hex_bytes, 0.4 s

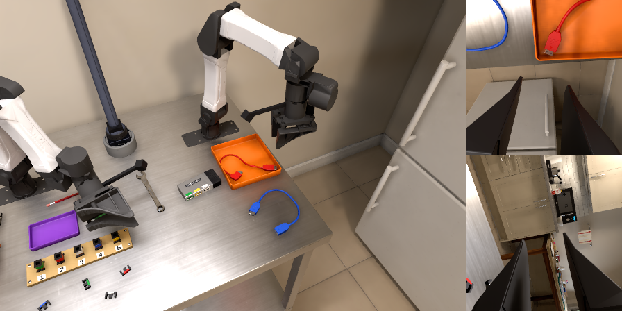R -231 640 415, 61 3 -79, -1 -100 -4, 39. L 123 637 673, 4 100 0, -15 0 99, 45. Camera 1601, 0 72 69, 100 0 0

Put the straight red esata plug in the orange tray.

80080080080080080079B7F77F87C67F780880065B
